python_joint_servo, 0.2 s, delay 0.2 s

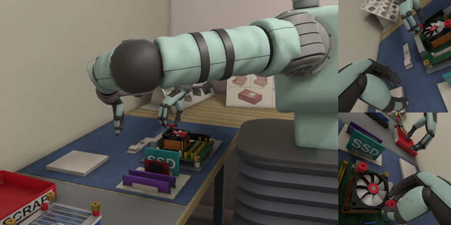R joints 64 62 -73 127 64 -58 56, 401 -93 91, -1 1 -100, 65 76 0, 20, tips 14 24 104, 20 56 105, 5 56 105. L joints 76 58 -74 101 107 -52 -2, 497 100 130, 0 0 -100, -35 94 0, 28, tips 13 -19 105, 20 -60 106, 6 -59 105. Torso joints 257. Base. Camera 81 979 449, 28 -92 -27, -96 -29 0
right.servo_j([1.115, 1.080, -1.282, 2.224, 1.115, -1.017, 0.971])
right.gripper.move(0.020)
right.move_thumb(0.014, 0.024, 0.104)
right.move_index(0.020, 0.056, 0.105)
right.move_middle(0.005, 0.056, 0.105)
left.servo_j([1.320, 1.016, -1.292, 1.764, 1.874, -0.900, -0.033])
left.gripper.move(0.028)
left.move_thumb(0.013, -0.019, 0.105)
left.move_index(0.020, -0.060, 0.106)
left.move_middle(0.006, -0.059, 0.105)
torso.move(0.257)
base.move(0.000, 0.000, 0.000)

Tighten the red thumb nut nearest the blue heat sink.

right.servo_j([1.115, 1.082, -1.281, 2.224, 1.119, -1.019, 0.966])
right.gripper.move(0.023)
right.move_thumb(0.012, 0.021, 0.105)
right.move_index(0.020, 0.057, 0.105)
right.move_middle(0.005, 0.056, 0.106)
left.servo_j([1.321, 1.017, -1.292, 1.766, 1.872, -0.900, -0.031])
left.move_thumb(0.013, -0.018, 0.105)
